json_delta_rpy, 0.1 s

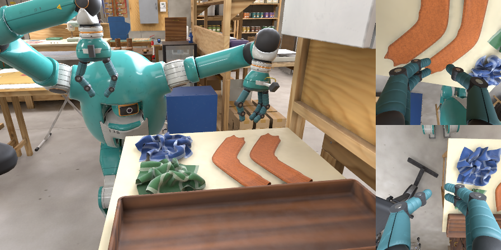R 438 -36 1011, 0 0 -100, 0 100 0, 24, tips 0 -22 145, 12 20 146, -12 20 146. L 466 412 908, 1 -17 -99, 24 -96 16, 29, tips 0 24 146, 12 -23 147, -12 -23 147. Base. Camera 1220 83 1219, -91 16 -39, 18 98 -1

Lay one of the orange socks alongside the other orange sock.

{"right": {"grip": 0.20}, "left": {"position": {"x": -2.9, "y": 6.8, "z": -8.1}, "rotation": {"roll": -0.9, "pitch": 0.0, "yaw": 3.1}}}
